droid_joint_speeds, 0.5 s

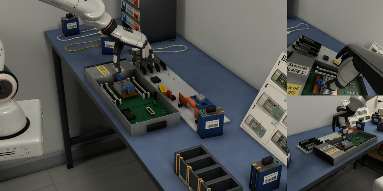R joints -21 -6 128 -43 26 44, 560 157 987, 8 1 -100, 100 0 8, 77, tips 21 0 176, 21 133 178, 9 62 105, -14 57 94, -30 56 85. Torso joints 472. Base. Camera 286 -1494 1805, 16 86 -49, 98 -19 -2

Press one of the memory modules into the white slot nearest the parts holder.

[-0.34, 0.39, -0.45, -0.55, 0.79, 0.81, 0.44, 0.000, 0.000, 0.000, 0.000, 0.000, 0.000, 0.000, 0.000, 0.000, 0.000, 0.000, 0.000, 0.000, 0.000, 0.000, 0.000, 0.000, 0.000, 0.000]
